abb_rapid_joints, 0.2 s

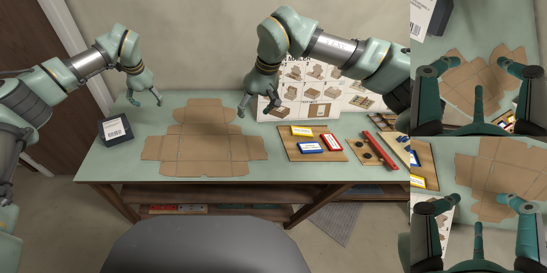R joints 96 33 -84 97 -130 114 134, 554 -152 1092, 17 1 -99, 31 95 7, 75, tips 0 -46 147, 39 23 147, -39 23 147. L joints 87 31 -80 73 -138 103 9, 667 219 1042, 27 0 -96, 96 0 27, 76, tips 0 46 146, 40 -23 146, -40 -22 147. Torso joints 426. Base. Head 0 49. Camera 106 0 1459, 66 0 -75, 0 -100 0
T_ROB_R: MoveAbsJ [95.6,33.0,-84.3,96.6,-130.5,113.6,134.2], vmax, fine, tool0;
T_ROB_R: g_MoveTo 74.9;
T_ROB_R: Set_thumb [0.0,-45.7,146.5];
T_ROB_R: Set_index [39.3,22.5,146.7];
T_ROB_R: Set_middle [-39.4,22.5,146.7];
T_ROB_L: MoveAbsJ [86.9,30.9,-79.7,72.7,-137.9,102.9,8.7], vmax, fine, tool0;
T_ROB_L: g_MoveTo 75.9;
T_ROB_L: Set_thumb [0.0,46.2,146.4];
T_ROB_L: Set_index [39.8,-22.8,146.4];
T_ROB_L: Set_middle [-39.8,-22.5,146.8];
Set_torso [426.5];
Set_base [0.0,0.0,0.0];
Set_head [0.1,48.6];

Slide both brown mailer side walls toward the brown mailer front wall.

T_ROB_R: MoveAbsJ [92.8,33.3,-84.3,93.5,-132.1,110.5,134.2], vmax, fine, tool0;
T_ROB_R: g_MoveTo 66.3;
T_ROB_R: Set_thumb [0.0,-42.7,146.5];
T_ROB_R: Set_index [34.3,19.5,145.7];
T_ROB_R: Set_middle [-34.4,19.5,145.7];
T_ROB_L: MoveAbsJ [85.5,30.9,-79.6,72.8,-138.3,101.7,9.4], vmax, fine, tool0;
T_ROB_L: g_MoveTo 67.5;
T_ROB_L: Set_thumb [0.0,42.2,146.4];
T_ROB_L: Set_index [34.8,-20.8,146.4];
T_ROB_L: Set_middle [-34.8,-20.5,145.8];
Set_base [0.0,-0.2,0.0];
